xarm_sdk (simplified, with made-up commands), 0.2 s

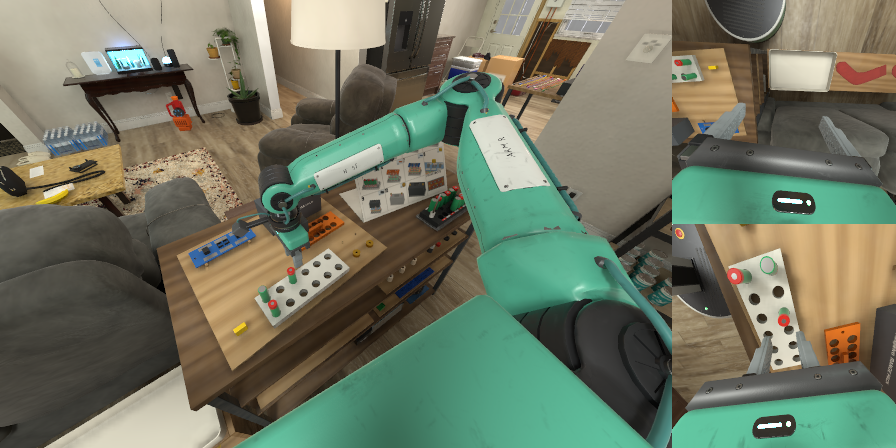R 487 -105 128, -1 0 -100, 99 15 -1, 36. L 405 351 366, 0 0 -100, 0 100 0, 110. Base. Head -28 45. Camera 127 -36 597, 63 -33 -71, -46 -89 0
right.set_servo_cartesian([487.1, -104.7, 128.0, -179.5, 0.1, 98.4])
right.set_gripper_position(276)
left.set_servo_cartesian([404.8, 350.9, 365.9, -179.9, -0.1, -180.0])
left.set_gripper_position(850)
base.move(0.0, 0.0, 0.0)
head.move(-27.5, 45.0)

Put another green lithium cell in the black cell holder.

right.set_servo_cartesian([487.1, -88.3, 109.2, -179.6, -0.2, 98.5])
left.set_servo_cartesian([404.8, 351.1, 365.8, -179.9, -0.1, -180.0])
head.move(-27.4, 45.0)
